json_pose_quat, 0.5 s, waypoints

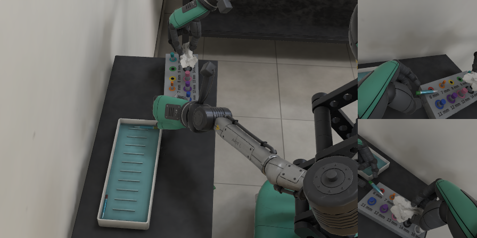R 501 -71 119, -2 15 -99, 98 18 1, 8, tips 12 29 125, 24 53 126, 6 51 128, -10 43 56, -22 41 51. L 509 77 74, 0 -71 -70, -100 -1 0, 13, tips 15 -27 125, 15 -67 125, 6 -43 74, -10 -40 66, -21 -39 60. Base. Camera 385 898 960, 9 -65 -75, -99 -13 0
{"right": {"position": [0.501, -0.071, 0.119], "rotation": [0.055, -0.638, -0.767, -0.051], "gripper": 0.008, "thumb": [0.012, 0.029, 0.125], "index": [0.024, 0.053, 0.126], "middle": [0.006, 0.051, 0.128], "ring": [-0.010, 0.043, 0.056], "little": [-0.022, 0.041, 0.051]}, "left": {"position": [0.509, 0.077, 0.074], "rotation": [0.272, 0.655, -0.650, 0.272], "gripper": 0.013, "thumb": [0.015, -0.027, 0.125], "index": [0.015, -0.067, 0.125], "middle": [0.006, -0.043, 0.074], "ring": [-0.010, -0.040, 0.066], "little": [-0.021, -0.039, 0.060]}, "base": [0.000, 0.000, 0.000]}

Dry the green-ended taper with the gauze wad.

{"right": {"position": [0.505, -0.186, 0.121], "rotation": [0.120, -0.608, -0.779, -0.095], "gripper": 0.000, "thumb": [0.016, 0.050, 0.119], "index": [0.022, 0.044, 0.123], "middle": [0.005, 0.039, 0.122], "ring": [-0.010, 0.043, 0.057], "little": [-0.021, 0.042, 0.051]}, "left": {"position": [0.512, 0.071, 0.072], "rotation": [0.271, 0.650, -0.656, 0.272], "thumb": [0.015, -0.027, 0.124]}}
